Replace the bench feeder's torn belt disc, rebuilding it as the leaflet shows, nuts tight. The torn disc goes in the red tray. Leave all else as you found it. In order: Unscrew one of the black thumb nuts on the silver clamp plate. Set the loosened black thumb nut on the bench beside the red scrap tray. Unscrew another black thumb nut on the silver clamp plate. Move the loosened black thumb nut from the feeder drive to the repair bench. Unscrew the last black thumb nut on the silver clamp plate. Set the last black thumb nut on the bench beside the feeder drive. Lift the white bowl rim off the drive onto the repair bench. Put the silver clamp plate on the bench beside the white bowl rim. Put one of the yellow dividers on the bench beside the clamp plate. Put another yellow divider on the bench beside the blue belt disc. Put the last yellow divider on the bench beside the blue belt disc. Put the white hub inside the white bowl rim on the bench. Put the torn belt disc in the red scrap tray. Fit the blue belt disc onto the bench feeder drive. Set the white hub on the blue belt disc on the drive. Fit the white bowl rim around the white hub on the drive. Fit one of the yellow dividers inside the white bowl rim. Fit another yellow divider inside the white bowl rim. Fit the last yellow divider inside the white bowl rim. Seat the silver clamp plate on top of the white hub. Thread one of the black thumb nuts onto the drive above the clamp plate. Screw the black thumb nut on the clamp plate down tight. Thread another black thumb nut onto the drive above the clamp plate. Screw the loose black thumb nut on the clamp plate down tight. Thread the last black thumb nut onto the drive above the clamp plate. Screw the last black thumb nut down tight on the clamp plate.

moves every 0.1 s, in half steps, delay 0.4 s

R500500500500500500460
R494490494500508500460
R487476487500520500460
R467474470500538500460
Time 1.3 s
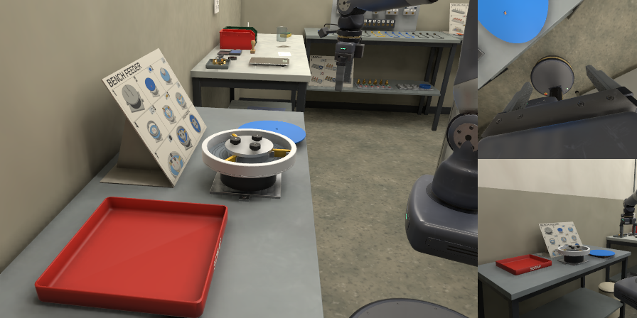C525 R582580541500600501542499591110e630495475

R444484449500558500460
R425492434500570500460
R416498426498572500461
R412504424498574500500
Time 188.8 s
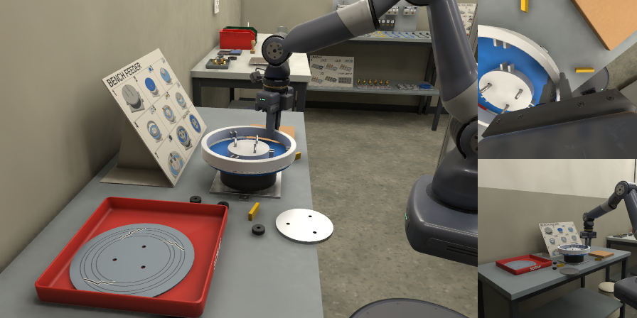C525 R526604494499600500560500580011e599505472

hold
R500502500500500502515
R500502500500500502509
hold
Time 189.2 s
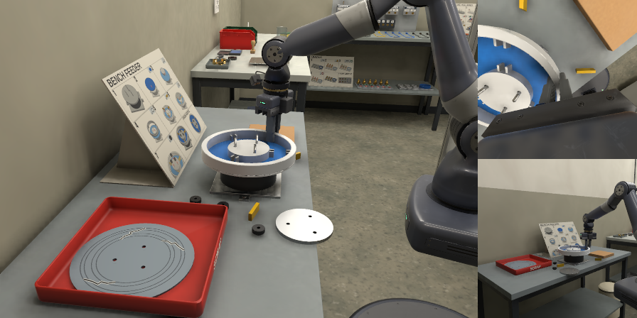C525 R526606494499600500560500580011e598505472

hold
hold
R502492500500500500500
R502484500
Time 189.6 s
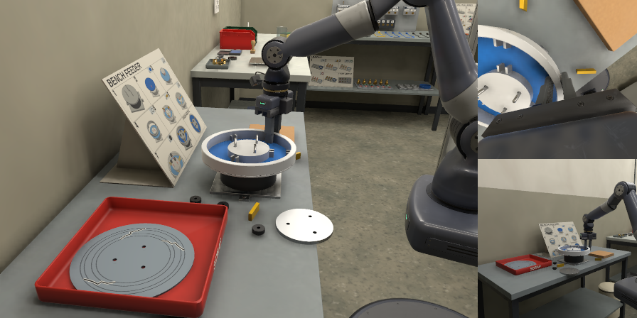C525 R526606494499600501560500580020e598506472

R502468500
R502454500500498500500
R502440500500488500500
R502432494500474500500
R497442474500460500500
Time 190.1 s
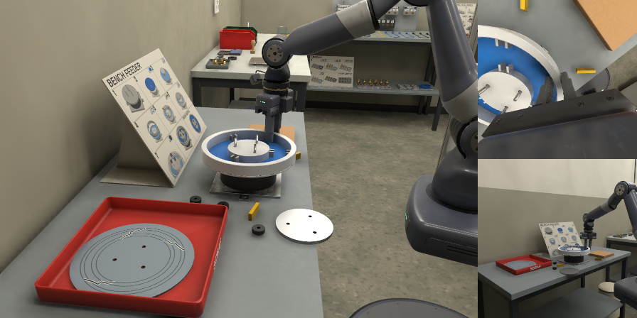C525 R526605494498600500560501580020e599505472

R491460449500448500500
R484476417500436500500
R481484393500430500500
R478494383500428500500
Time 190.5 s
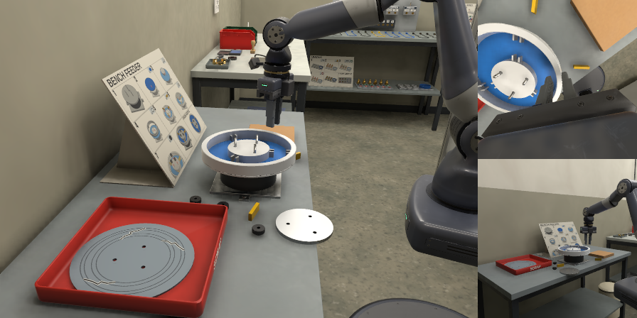C525 R526593493498600500552500585020e603503470

R476500381498428498500
R476508383498430498500
R478514383498430500500
R478522383500430502500
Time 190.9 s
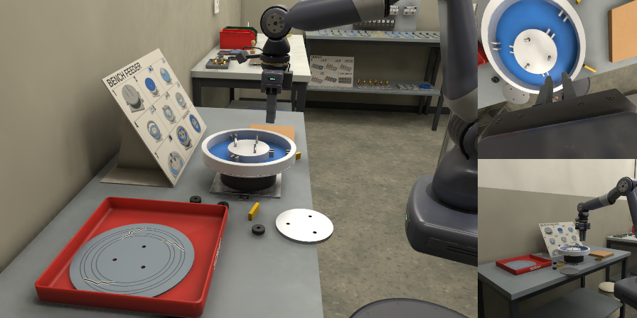C525 R522587477498600500510500600020e604502464

R479534391500434500500
R484550415498438500500
R489564443498444500500
R495582474498452500500
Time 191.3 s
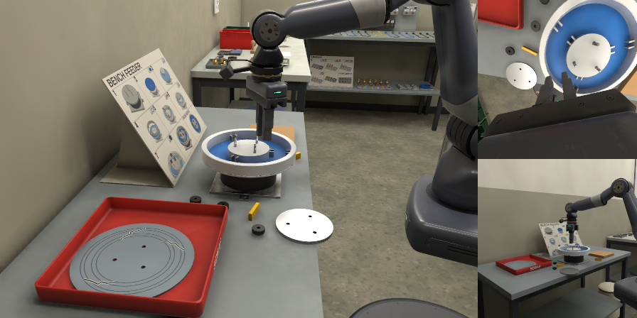C525 R517588451500600499457501590020e598504456

R500596492500456502500
R502582502500468502500
R502556502500480500500
R502530502500490500500
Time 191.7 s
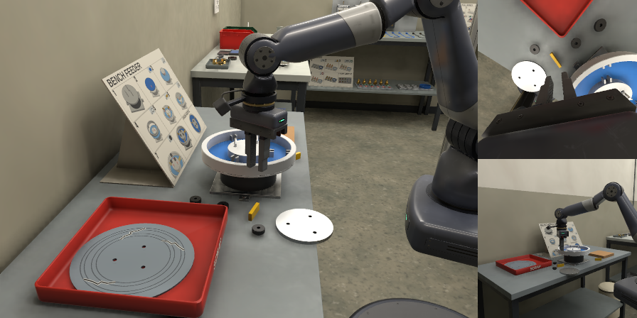C525 R512599432501600500421501561020e591510448

hold
hold
hold
R500506500
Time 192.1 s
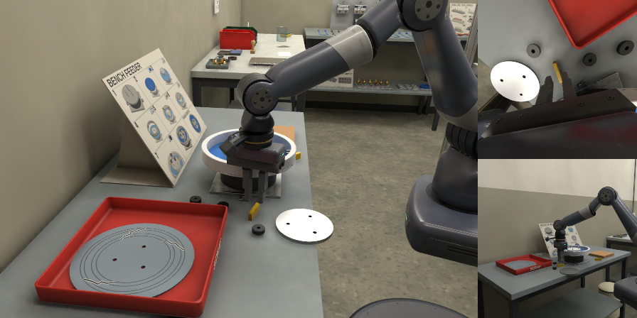C525 R512616431501600500408501539020e584515446

R500516500
R502522500
R502520502
R502516502500500502500
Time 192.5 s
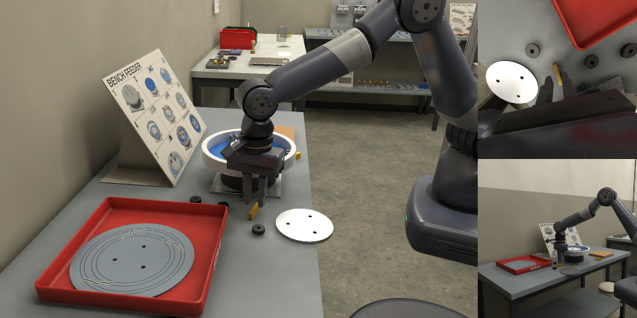C525 R512618431501600500407501538020e584515446

R502512502
R502506500
hold
hold
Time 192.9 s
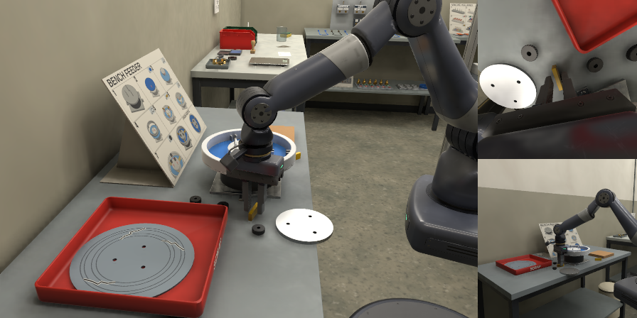C525 R512622431501600500407501538020e582517445

hold
R502498502500500500480
hold
hold
hold
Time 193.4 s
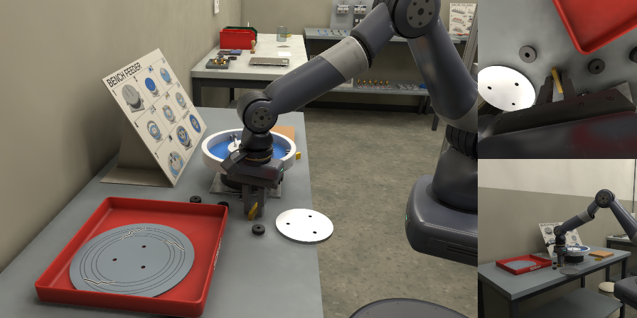C525 R512624430500600500407500538020e582518445

hold
hold
R502496500
R502492500
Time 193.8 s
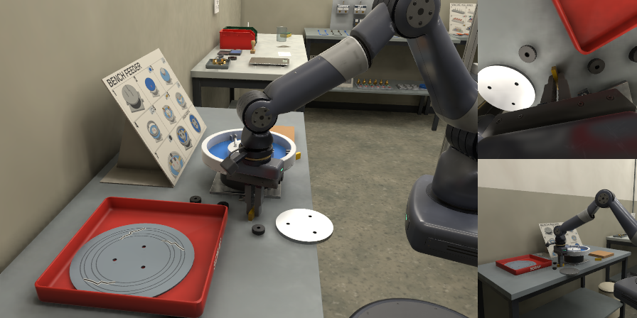C525 R512624431500600500407500538007e582518445

R502482500
R502472502
R502466502500510500500
R502466502500528502500
R502462502500550502500
R500456504502574502500
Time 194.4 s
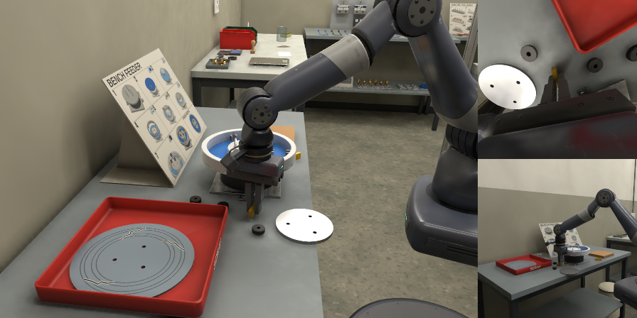C525 R512621430500600500407500538007e582517445

R498446508504592502500
R497442512504600502500
R493440520504602500500
R491444526504602500500
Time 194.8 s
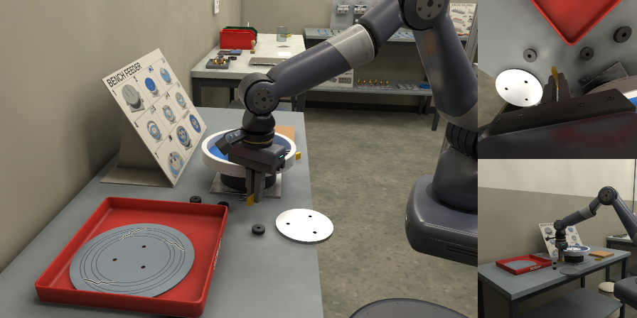C525 R512614431499600500421499562007e585514446

R486452531504602500500
R484458537504602498500
R480466543504602496500
R478474547504602498500
